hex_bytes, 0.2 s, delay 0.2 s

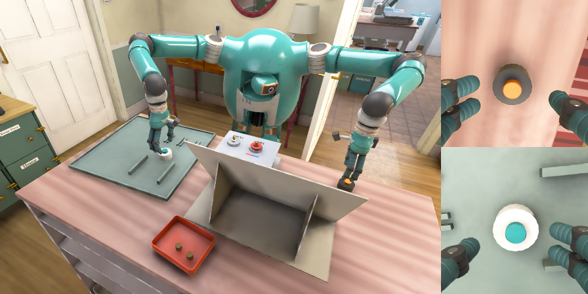R -208 539 734, -1 100 1, -41 0 -91, 62, tips 0 -40 145, 12 39 147, -12 39 147. L 430 527 589, 0 100 0, 35 0 94, 62, tips 0 40 146, 12 -39 147, -12 -39 147. Base. Camera 1460, 1 60 80, 100 -1 0

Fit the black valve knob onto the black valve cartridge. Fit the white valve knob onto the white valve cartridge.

8008008008008008008168008008008008008008008008007FB7FF82D802805816818800800800800800800800800800800800800
